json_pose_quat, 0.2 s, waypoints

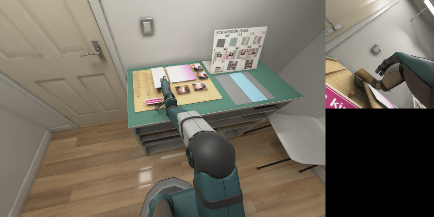R 76 781 78, 3 87 -50, 2 50 87, 25, tips 15 25 124, 21 64 125, 4 66 125. Base. Head 77 55. Camera -44 244 576, 13 56 -82, 98 -22 0
{"arm": {"position": [0.076, 0.781, 0.078], "rotation": [0.010, 0.017, 0.865, 0.501], "gripper": 0.025, "thumb": [0.015, 0.025, 0.124], "index": [0.021, 0.064, 0.125], "middle": [0.004, 0.066, 0.125]}, "base": [0.000, 0.000, 0.000], "head": [1.349, 0.959]}

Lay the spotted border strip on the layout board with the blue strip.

{"arm": {"position": [0.076, 0.782, 0.080], "rotation": [0.011, 0.017, 0.861, 0.508], "gripper": 0.016, "thumb": [0.015, 0.030, 0.124], "index": [0.021, 0.059, 0.125], "middle": [0.004, 0.062, 0.125]}}
